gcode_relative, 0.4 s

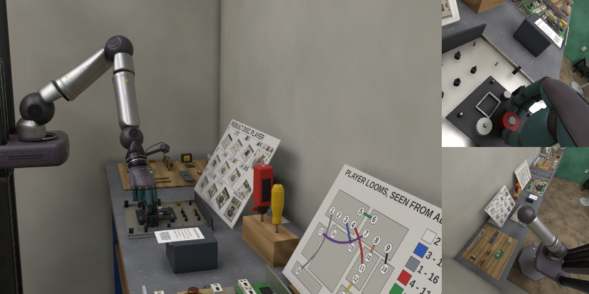R 399 -347 859, 3 -1 -100, 14 -99 2, 22, tips 15 27 125, 24 65 126, 6 63 126, -10 43 55, -22 42 51. Base. Camera 225 -1802 1368, 26 94 -21, 96 -26 1

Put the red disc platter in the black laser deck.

G91 G1 X0.0 Y0.0 Z0.0 A0.0 B0.0 C0.0 S29.9
M100 (thumb) -2.2 -21.0 4.2
M100 (index) 1.6 15.1 3.3
M100 (middle) -0.3 9.9 2.6
